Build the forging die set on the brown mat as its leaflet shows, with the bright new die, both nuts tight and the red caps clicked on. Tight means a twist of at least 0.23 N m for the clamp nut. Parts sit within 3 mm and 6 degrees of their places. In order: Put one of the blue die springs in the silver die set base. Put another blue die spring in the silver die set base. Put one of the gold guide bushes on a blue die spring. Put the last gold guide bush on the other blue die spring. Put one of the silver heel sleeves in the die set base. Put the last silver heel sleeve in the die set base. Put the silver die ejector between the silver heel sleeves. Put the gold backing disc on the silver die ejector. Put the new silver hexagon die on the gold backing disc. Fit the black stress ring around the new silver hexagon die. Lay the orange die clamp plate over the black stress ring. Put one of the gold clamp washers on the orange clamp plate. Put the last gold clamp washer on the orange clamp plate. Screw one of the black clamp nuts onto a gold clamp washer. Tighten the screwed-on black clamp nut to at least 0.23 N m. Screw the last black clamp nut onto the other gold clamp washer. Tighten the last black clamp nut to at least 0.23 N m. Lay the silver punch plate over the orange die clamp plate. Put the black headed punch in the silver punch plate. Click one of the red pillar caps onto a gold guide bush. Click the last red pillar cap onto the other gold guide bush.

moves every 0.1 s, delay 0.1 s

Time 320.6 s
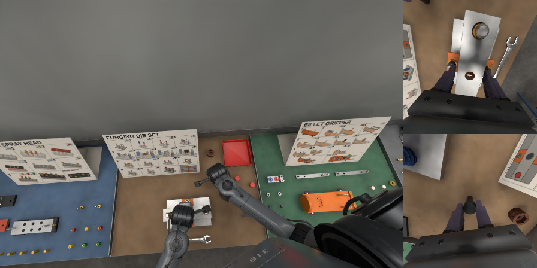C569 R517736278500600500445500583029e577648220 L485720239500600500506500400063e452647157 E471569

L474472506500506500500
R500498499 L459479508500510500500
R498487498500499500500 L451486509500513500500
R496474495500498500500 L449493510500516500500
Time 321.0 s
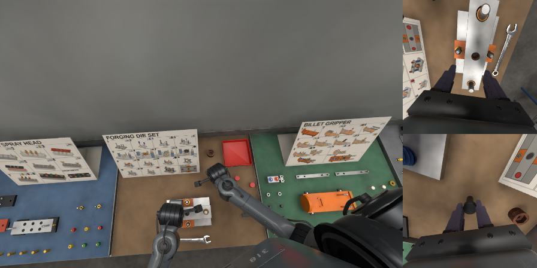C569 R517736278500600500445500583029e578648220 L471709242500600500495500400063e456646153 E471569

R489465489500495500500 L450499511500517500500
R483464480500491500500 L451503510500517501500
R478467475500487500500 L451505509500518501500
R477471473500485500500 L451507510500518500500
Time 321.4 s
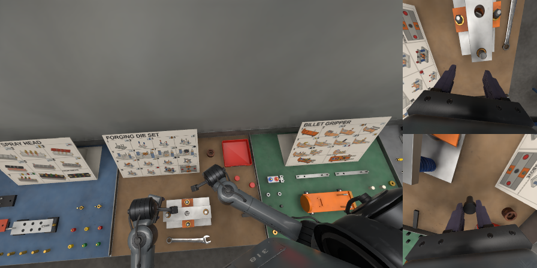C569 R511721271500600500436500577029e586648227 L449709247500600500470500405063e466648159 E471569

R478473474500483500500 L450507511500518500500
R480475476499483500500 L450507510500518501500
R480476477499483500500 L449507510500516501500
R480477476500483500500 L451507510500514501500
